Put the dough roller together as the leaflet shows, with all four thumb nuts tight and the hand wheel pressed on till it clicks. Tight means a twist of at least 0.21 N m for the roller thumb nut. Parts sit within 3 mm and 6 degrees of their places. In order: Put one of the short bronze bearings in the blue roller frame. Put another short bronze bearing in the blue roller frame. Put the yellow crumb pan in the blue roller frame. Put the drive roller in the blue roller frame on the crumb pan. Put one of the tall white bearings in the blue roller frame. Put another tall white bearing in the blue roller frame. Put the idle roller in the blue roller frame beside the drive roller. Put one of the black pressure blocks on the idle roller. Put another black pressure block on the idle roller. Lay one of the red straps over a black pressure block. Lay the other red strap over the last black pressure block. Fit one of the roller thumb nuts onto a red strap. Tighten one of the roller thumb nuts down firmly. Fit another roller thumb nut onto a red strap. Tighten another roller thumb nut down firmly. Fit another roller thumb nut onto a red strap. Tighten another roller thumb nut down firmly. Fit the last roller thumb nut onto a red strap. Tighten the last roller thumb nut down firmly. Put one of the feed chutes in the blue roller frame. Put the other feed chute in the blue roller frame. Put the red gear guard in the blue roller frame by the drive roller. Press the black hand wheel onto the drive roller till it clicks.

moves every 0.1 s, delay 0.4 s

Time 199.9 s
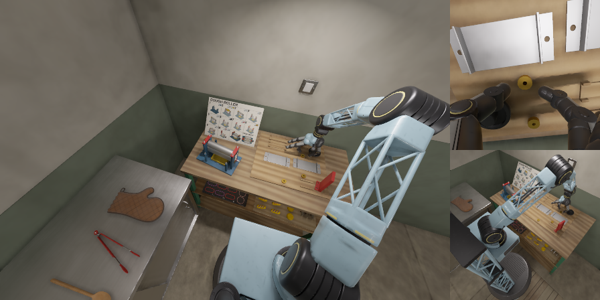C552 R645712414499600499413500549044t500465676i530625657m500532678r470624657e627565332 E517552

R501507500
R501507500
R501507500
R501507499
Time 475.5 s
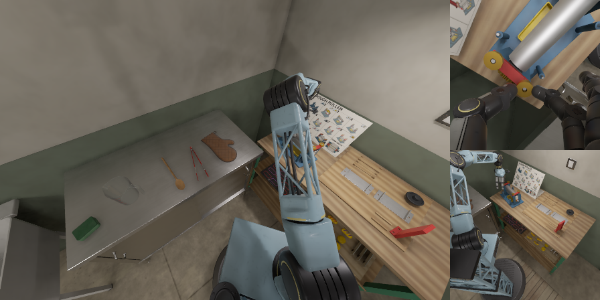C552 R617677445502600501458502409022t500475677i530594677m500521678r470597676e552570353 E517552

R501500496499495501500t500499500m500501500
R501501495499489501500
R501501496499483500500m500501500
R501500496500472500500t500500499m500501500
R500501497500462500500t500500499m500503500
R501501497500457500500t500496499i500507497m500506500r500506497
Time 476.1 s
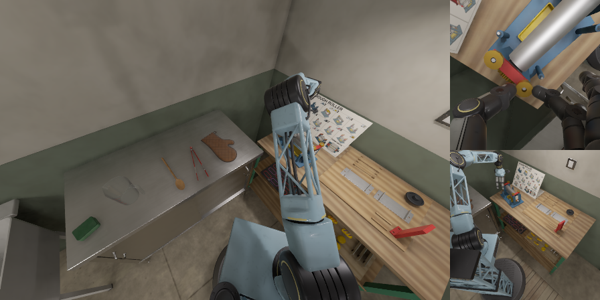C552 R617676445502600501460501408024t500474677i530594677m500521678r470597676e552570353 E517552

R501501498499455500500t500497499i500517491r500516491
R502499498500454500500t500498499i500523486r500516490
R502499498500454500500t500500499i500519487r500513491
R502500497500454500500i500512491e507503502
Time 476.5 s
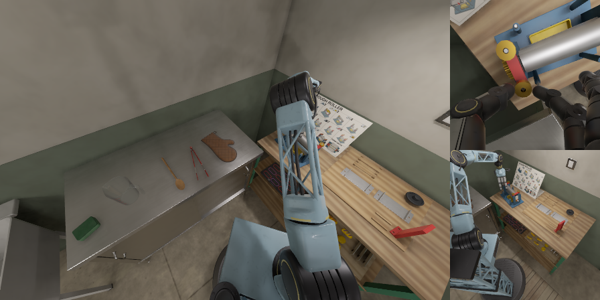C552 R617677444502600501506501400030t500471677i530594677m500524678r470597676e555567352 E517552

R501500499500455500500t500501500i500508493r500508494
R501500499500455500500r500506495
R502500499500455500500i500503497r500505496
R503499498500455500500r500507494
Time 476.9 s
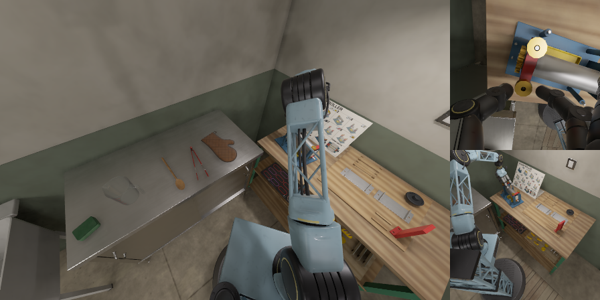C552 R618677444502600501568500427036t500469676i530618663m500528678r470612668e561563350 E517552

R501500499500455500500r500507494
R501500499500455500500
R501500498500455500500r500503497
R502500498500455500500
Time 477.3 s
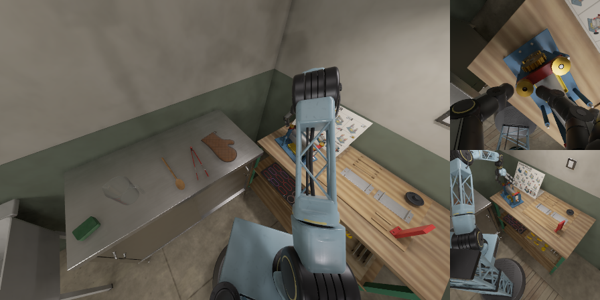C552 R618677444501600501599499486035t500469676i530624657m500528678r470618663e567560348 E517552

R501500499500455500500
R501500500500455500500
R501500499500455500500
R501500498499455500500
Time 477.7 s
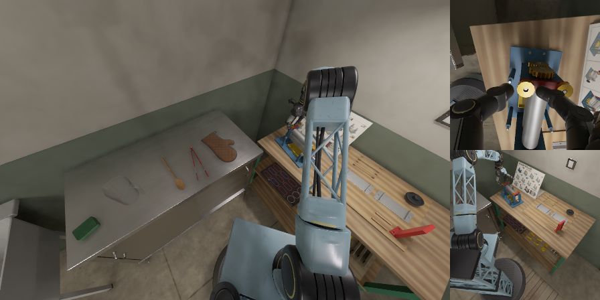C552 R618677444501600501590498544035t500470676i530624657m500528678r470624658e575557345 E517552

R501501498499454500500e507511506
R500501499500453500500
R500501499500453500500
R501500498500453500500
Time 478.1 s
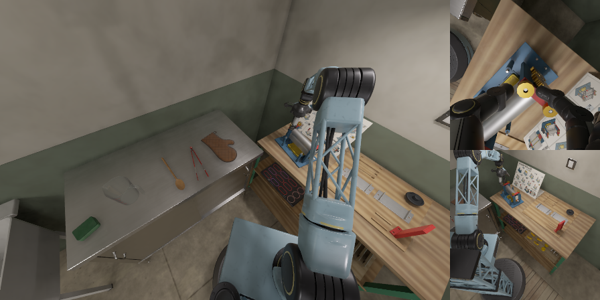C552 R618677445501600501533498594035t500470676i530624657m500528678r470625657e582556343 E517552

R501501499500453500500
R500500499500454500500
R500500498499454500500
R501500498500453500500
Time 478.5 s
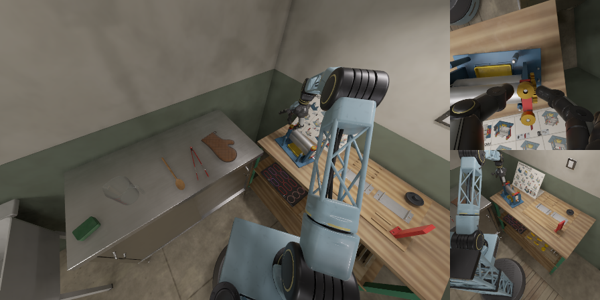C552 R618677445501600501464500593035t500470676i530624657m500528678r470625657e588556342 E517552

R501501499500453500500
R501500498500453500500
R500500498500454500500
R500500498500454500500
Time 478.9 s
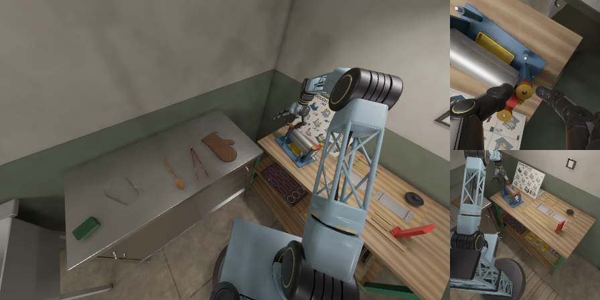C552 R618677445501600500412501548035t500470676i530624657m500528678r470625657e595557340 E517552

R501500498500455500500
R501501498500455500500
R500501498500455500500
R500501497500457500500
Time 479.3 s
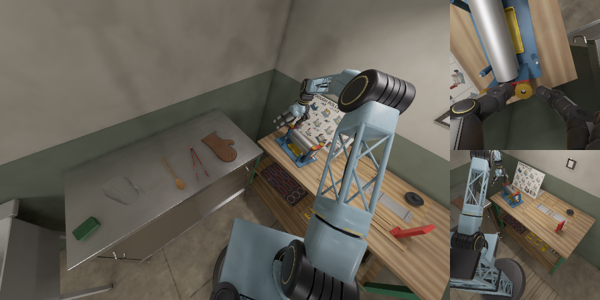C552 R617677445501600500402501479035t500470676i530624657m500528678r470625657e602558337 E517552

R501500498500461500500
R501500498500469500500
R501501498500483500500
hold
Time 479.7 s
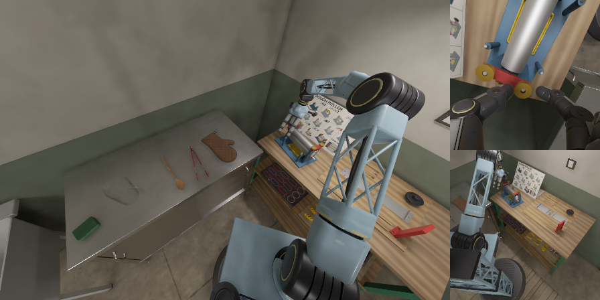C552 R617677444501600500431501427035t500470676i530624657m500528678r470625657e609560336 E517552

hold
Rt500501500m500499500
R501502499500501500500t500505500m500495500
R501504500500502501500t500506500m500494500
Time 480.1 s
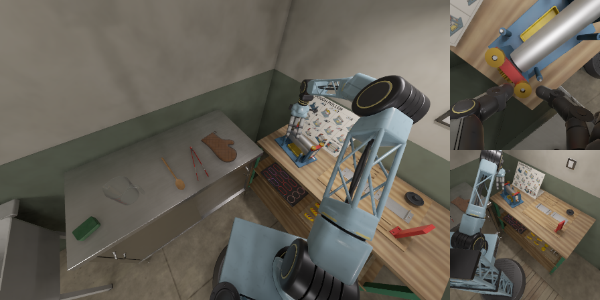C552 R617677444501600501470501405035t500469676i530624657m500528678r470625657e613561334 E517552

R501504501500503501500t500502500m500494500
R502502499500503500500t500499500m500494500
R501500498500504500500t500501500m500499500
R501500499500507500500t500505499i500499501m500494498r500498502
R501500499500514500500t500509498i500494505m500490496r500493506
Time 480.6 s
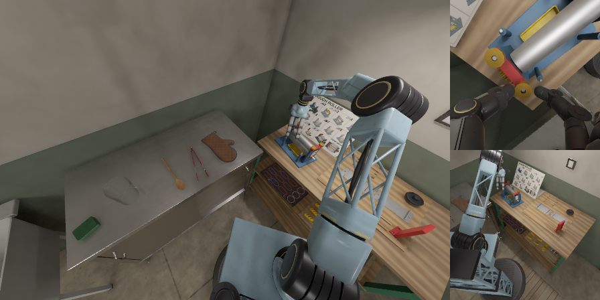C552 R617678445501600500469501405029t500472676i530624657m500524678r470625657e613562335 E517552

R501500499500521500500t500510497i500493506m500486495r500493506
R501500499500531500500i500492506r500492506
R501500499500540500500t500510497i500492506m500486495r500492506
R503500497500546500500i500492506r500492506e474504515
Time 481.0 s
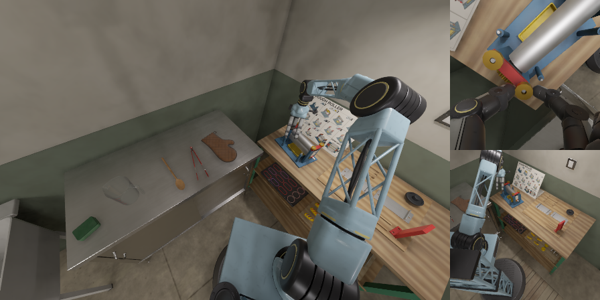C552 R618679445501600500462500407025t500473676i530624657m500522679r470625657e613562335 E517552

R501499497500498500500i500492505r500492505
Ri500492505r500492505
Rt500510497i500492505m500491497r500492505
Ri500492505r500492505
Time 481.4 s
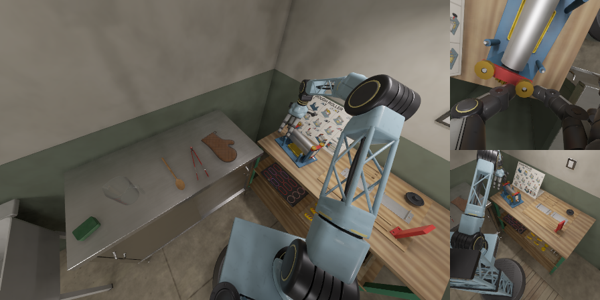C552 R617678446500600500427500432022t500474676i530615664m500519678r470615664e608561336 E517552

Rt500509497i500492504r500492504
Rt500508498i500494503r500495502
R506500494t500504499i500501500m500496499r500501500
R508500492500499500500t500499500i500505498m500500499r500505498
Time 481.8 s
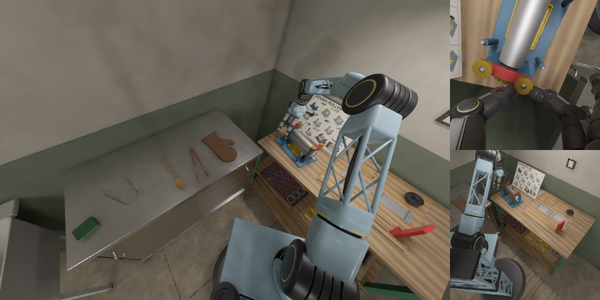C552 R615678447500600501428500431016t500476676i530606671m500516677r470605671e607561337 E517552

R510499491500498500500m500501500
R510500491499498499500
R509500491499497499500t500500499m500499499
R510499491499491499500t500500499m500500499
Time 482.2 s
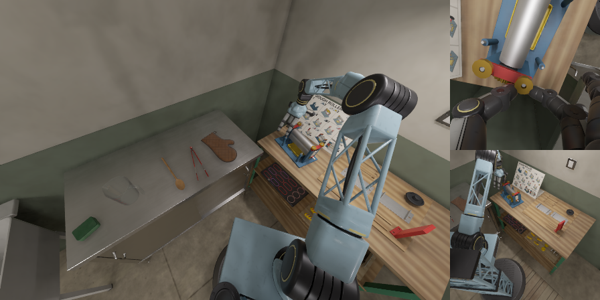C552 R616678446500600500428500431017t500476676i530599675m500516677r470599674e607561337 E517552

R510498492499484499500t500496499i500504497m500506499r500504497
R509498494499479499500t500496499i500512492m500508500r500513492
R502499498500477500500i500514490m500508501r500515490
R497500499500479500500t500499500i500515489m500504501r500513490
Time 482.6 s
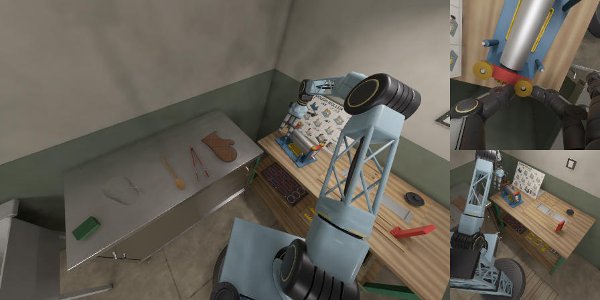C552 R617678445500600500431500428023t500473677i530603673m500519677r470603673e609560336 E517552

R498500499500484500500t500501500i500511492r500506495
R500500498500492500500t500502500r500505496
Ri500503497
R501501498r500505496
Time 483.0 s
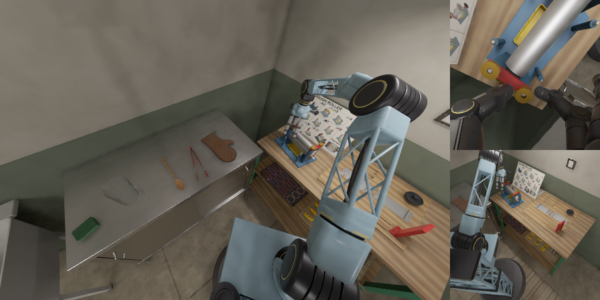C552 R619677444501600500450500413033t500469676i530610668m500526677r470612668e611561335 E517552

Ri500501499r500505495
hold
Rm500501500
R500500500t500503500m500497500
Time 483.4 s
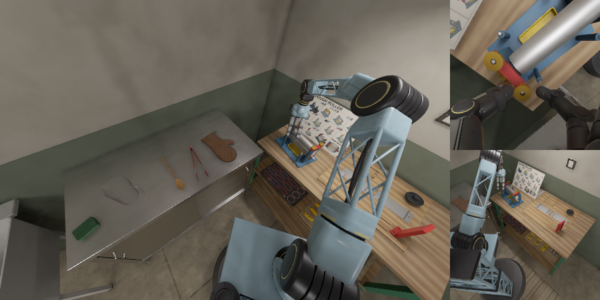C552 R618677444501600500468500405035t500470676i530623658m500528678r470620662e612561335 E517552

R499500502500501501500t500504500m500496500
R499501501501502501500t500504500
R500501500501503500500t500504500m500496500
R501500498500504500500t500499500m500496500
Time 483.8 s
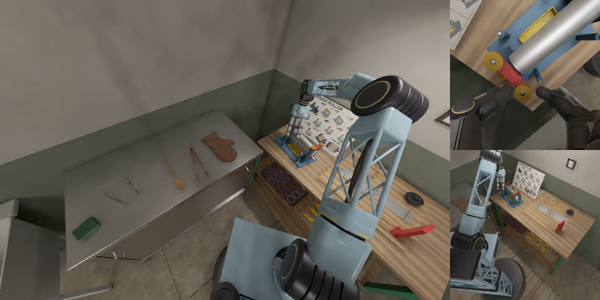C552 R618678444501600500468500405035t500470676i530624657m500528678r470620661e613561335 E517552

R501500498500506500500t500499500m500496500
R501500499500513500500m500496500
R501500499500521500500t500502500m500498500
R501500499500530501500t500506499i500496503m500493498r500503498
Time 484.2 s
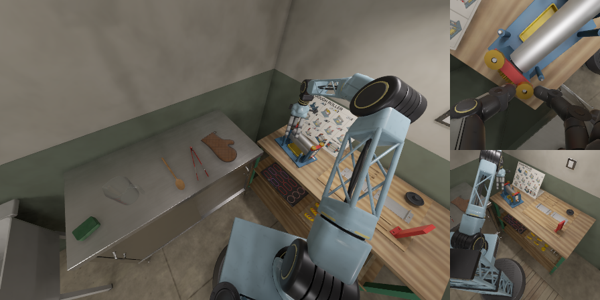C552 R618678445501600500464501407027t500473676i530624657m500523678r470620661e612562335 E517552

R501500499500539500500t500509498i500493506m500489496r500498501
R501500499500545500500t500508497i500492506m500487495r500494505
R500500500500546500500t500509497i500492506m500486495r500492506
R501499500500546500500i500492506r500492506
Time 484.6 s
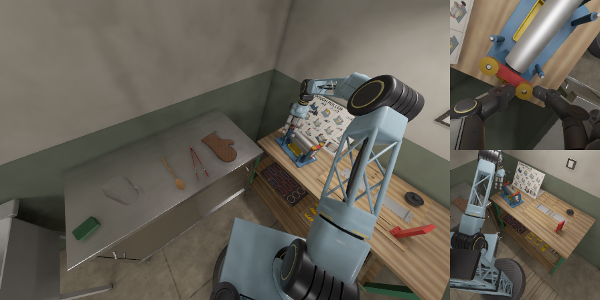C552 R618678445500600500443500418026t500473676i530624657m500522678r470620661e610561336 E517552

R501499499500546500500i500492505r500492505
R502499499500546500500i500492505r500492505
R502499499500546500500t500508498i500492505r500493505
R502499499500546500500i500492505r500492504
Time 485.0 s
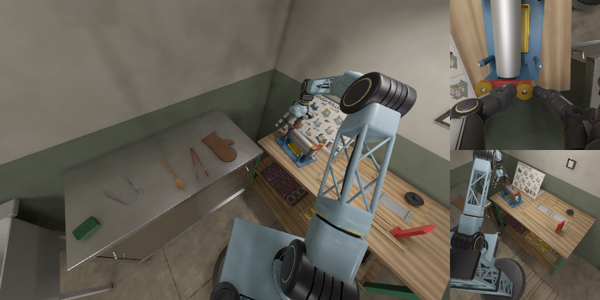C552 R618678445500600500404500471023t500475675i530615665m500521678r470614666e605560338 E517552

R502499499500546500500i500492505r500496502
R502499499500546500500i500492504r500500499
R503499498500546500500r500497501
R503499498500546500500
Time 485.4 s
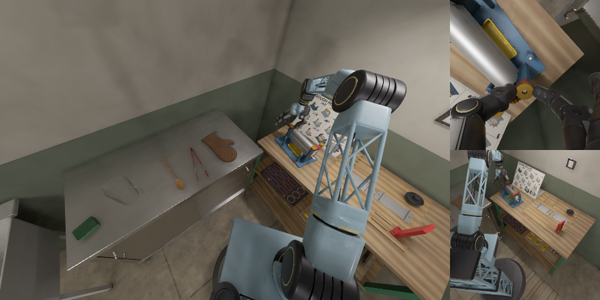C552 R618678445499600500408499539023t500475676i530605671m500521678r470606672e599558339 E517552

R503499498500546500500i500498501r500494503
R503499498500546500500
R503499498500546500500
R503499498500546500500
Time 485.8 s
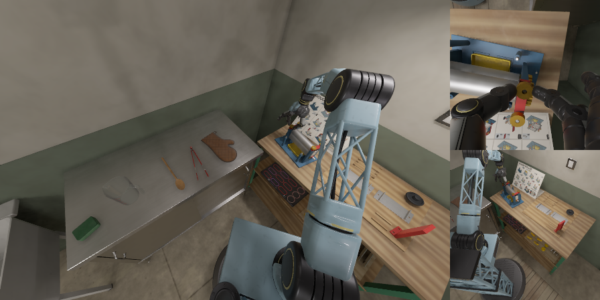C552 R618678445499600500454499589023t500475676i530596675m500521678r470600674e593558341 E517552

R503499497500546500500
R503499497500546500500
R503499497500546500500
R502499497500546500500
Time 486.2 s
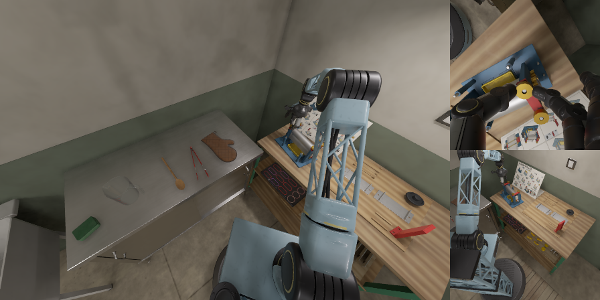C552 R618678445499600501522499598023t500475676i530595676m500521678r470596676e586558343 E517552

R502499497500546500500
R502499497499546500500
R501499497499546500500
R500499497500546500500
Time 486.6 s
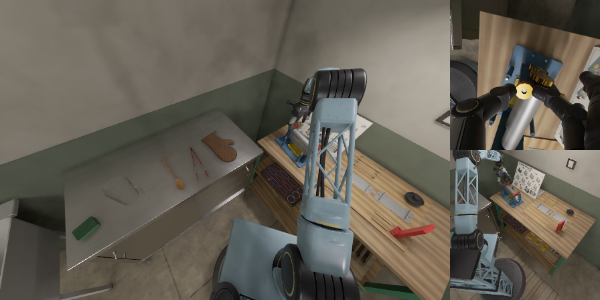C552 R619678445499600501579500561023t500475676i530595676m500521678r470596676e580558345 E517552

R500499497500545500500
R500499497500544500500
R500499498500544500500
R500499498500544500500
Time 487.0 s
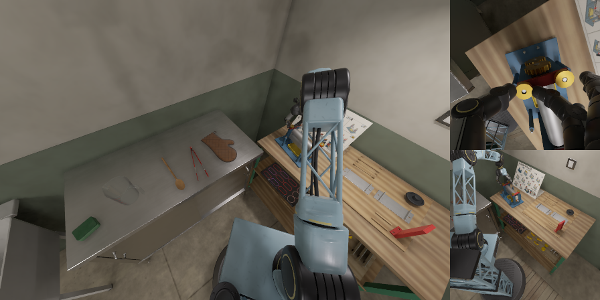C552 R618678445500600501600500496023t500474676i530595676m500521678r470596676e573560347 E517552

R500499498500544500500
R500499498500544500500e478520513
R500499498500544500500
R500499499499544500500
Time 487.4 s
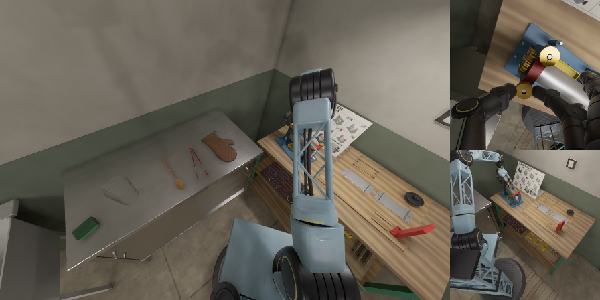C552 R618678445500600501581501441023t500474676i530595676m500521678r470596676e566562349 E517552

R500499499500544500500
R500499499500541500500
R500499499500537500500
R500499499500526500500
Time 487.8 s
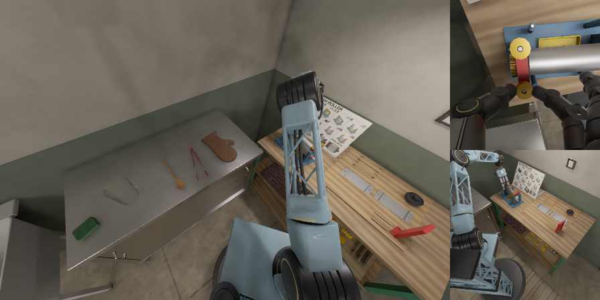C552 R618678444501600501520501402023t500474676i530595676m500521678r470596676e560566351 E517552

R500499499500511500500
hold
hold
Rt500506498m500491497r500499500
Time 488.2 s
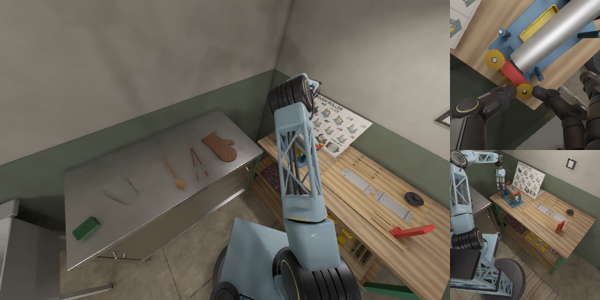C552 R618678445501600500462500407023t500475676i530595676m500521678r470596676e555569353 E517552

R501499498500498500500t500502499m500497499
R501499498500495500500t500499500m500501500r500501500
R501499498500488500500r500501500
R501499498501480500500t500499500m500501500
R501500498501469500500t500499500
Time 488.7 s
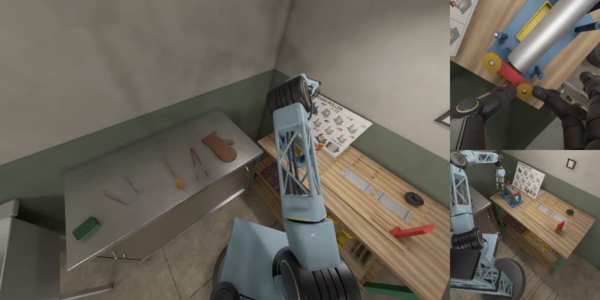C552 R618678445501600500457500409023t500475676i530595676m500521678r470595676e554570354 E517552

R502500497500461500500t500496500m500503500
R503500497500457500500t500495500m500504500
R502500498500456500500t500495500e506504502
R502500498500456500500t500498500i500508496r500508496
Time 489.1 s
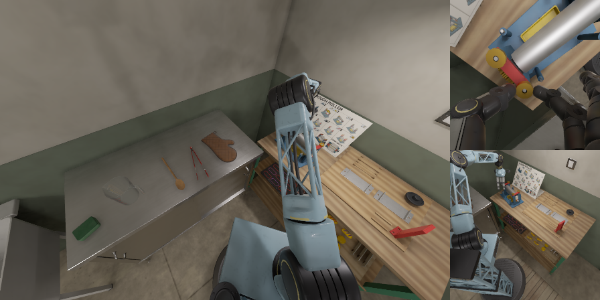C552 R618678445501600500474500403026t500473676i530595676m500523678r470596676e556569353 E517552

R501500498500456500500t500501500i500517491r500517490
R501500498500456501500i500519489r500517490
R501500498500455501500i500516489r500516489
R501500499501455500500i500512490r500513490
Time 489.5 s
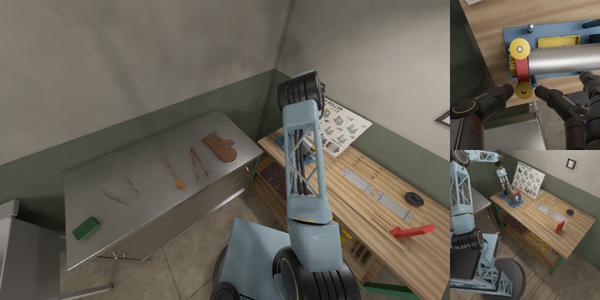C552 R618677445501600501535500406034t500469676i530595676m500527678r470596676e560565351 E517552

R501500499501455500500i500510492
R501500498500455500500r500506495
R502500499500455500500
R502500499500455500500
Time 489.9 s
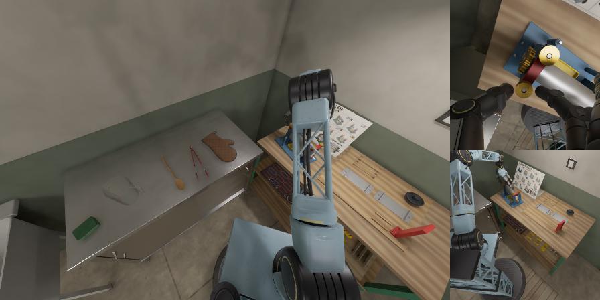C552 R618677445500600500586500449035t500469676i530614665m500527678r470614665e567562349 E517552

R501500499500455501500
R501500499500455501500
R502500499501455500500e507507504
R501500498501455500500
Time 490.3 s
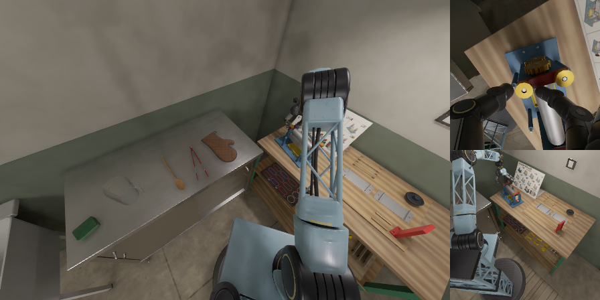C552 R618677445501600501600499506034t500469676i530624657m500527678r470624658e573559347 E517552

R500500499500455500500i500500499
R501500499500455500500
R501500499500455500500i500501499
R501500498500454500500
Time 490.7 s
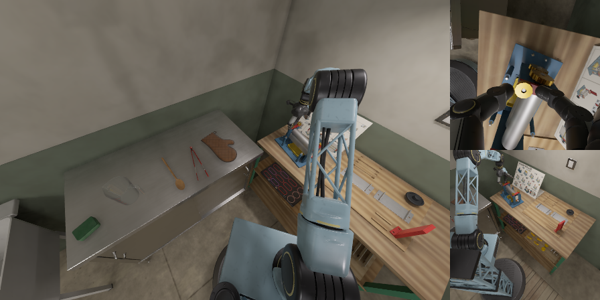C552 R619678445500600501568499574034t500470676i530624657m500527678r470625657e580558345 E517552

R501500499500453500500
R500501499500453501500
R500500499500454501500
R501500498501454500500
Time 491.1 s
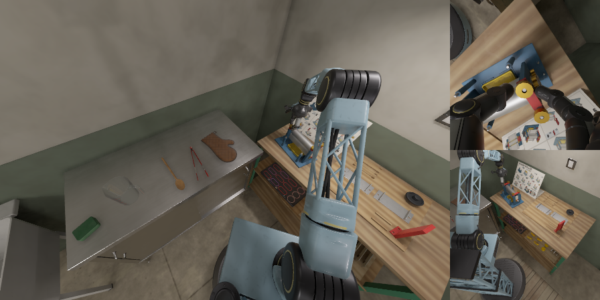C552 R618678445500600500506500600034t500470676i530624657m500527678r470625657e587557343 E517552

R500500498501453500500
R500500498500453500500
R501501498500454500500
R500501498500454500500
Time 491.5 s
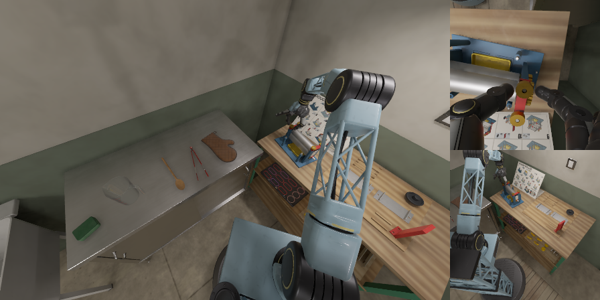C552 R618678445499600500440500580034t500470676i530625657m500527678r470625657e594558341 E517552

R500501498500454500500
R501500498500455500500
R501501498500455500500
R501500498501455500500
